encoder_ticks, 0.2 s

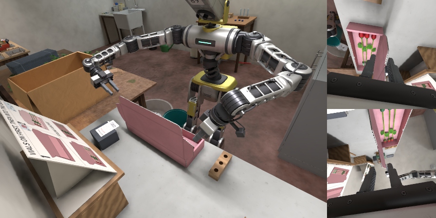R joints 87 45 -92 43 -28 88 85, 565 -271 1074, 2 87 -50, -100 2 -1, 30. L joints 84 49 -80 74 107 -76 -71, 555 232 1031, 12 -47 -87, 99 -3 15, 30. Torso joints 462. Base. Camera 955 456 1535, -56 -55 -62, -64 77 -11
3033,2560,1002,2533,1724,3055,3010,30,2999,2601,1138,2890,3270,1187,1237,30,462,0,0,2048

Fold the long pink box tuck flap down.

3032,2561,1003,2534,1725,3053,3012,30,2999,2601,1138,2890,3270,1188,1237,30,462,0,0,2048
